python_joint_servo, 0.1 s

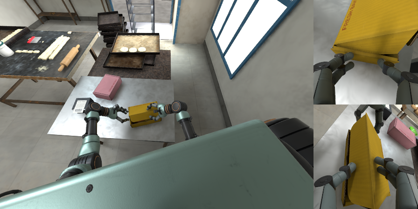R joints -12 -5 109 38 -74 -13, 441 -64 143, 38 65 -66, 89 -5 46, 41, tips 0 -29 145, 12 26 146, -12 32 147. L joints 16 4 68 45 -88 3, 496 111 77, -2 -67 -74, -99 -8 10, 49, tips 0 33 145, 12 -33 146, -12 -33 146. Torso joints 860. Base. Camera 116 -18 805, 49 -14 -86, -28 -96 0
right.servo_j([-0.206, -0.086, 1.896, 0.672, -1.285, -0.227])
right.gripper.move(0.041)
right.move_thumb(0.000, -0.029, 0.145)
right.move_index(0.012, 0.026, 0.146)
right.move_middle(-0.012, 0.032, 0.147)
left.servo_j([0.284, 0.062, 1.195, 0.790, -1.540, 0.048])
left.gripper.move(0.049)
left.move_thumb(0.000, 0.033, 0.145)
left.move_index(0.012, -0.033, 0.146)
left.move_middle(-0.012, -0.033, 0.146)
torso.move(0.860)
base.move(0.000, 0.000, 0.000)

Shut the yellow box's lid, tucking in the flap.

right.servo_j([-0.153, -0.071, 1.888, 0.663, -1.386, -0.125])
right.gripper.move(0.046)
right.move_thumb(0.000, -0.031, 0.145)
right.move_index(0.012, 0.030, 0.146)
right.move_middle(-0.012, 0.033, 0.147)
left.servo_j([0.278, 0.060, 1.199, 0.789, -1.537, 0.049])
left.gripper.move(0.050)
left.move_thumb(0.000, 0.034, 0.145)
left.move_index(0.012, -0.034, 0.147)
left.move_middle(-0.012, -0.032, 0.146)
